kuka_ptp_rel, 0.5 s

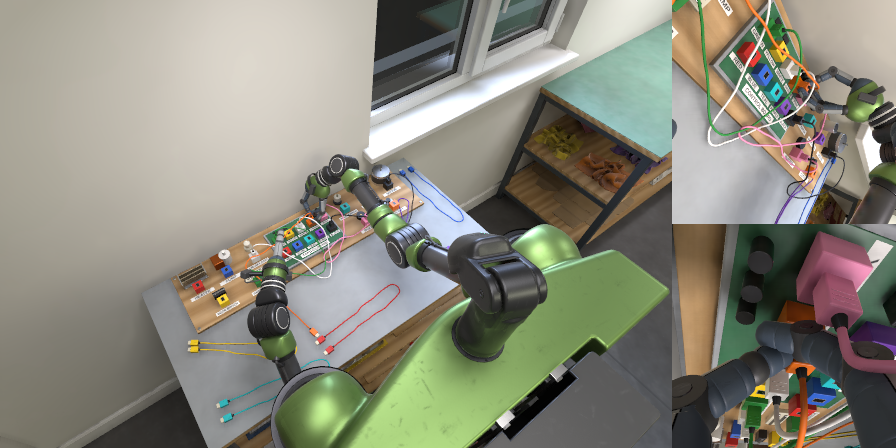R joints 4 47 51 39 -69 156, 764 -150 862, -12 39 -91, -92 -39 -5, 0, tips 0 -1 140, 12 -7 140, -12 21 148. L joints -7 -2 136 39 -50 144, 563 69 1028, 69 -37 -62, 44 -47 77, 126, tips 0 76 145, 12 -74 147, -12 -74 146. Torso joints 537. Base. Camera -46 273 1995, 51 -33 -79, -56 -83 -2

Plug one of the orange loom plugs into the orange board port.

R: PTP_REL {A1 -3.45, A2 0.03, A3 3.78, A4 -12.11, A5 -2.18, A6 3.56}
L: PTP_REL {A1 -0.01, A2 -0.05, A3 0.08, A4 -0.02, A5 -0.01, A6 0.02}
L: GRIP(125.9)
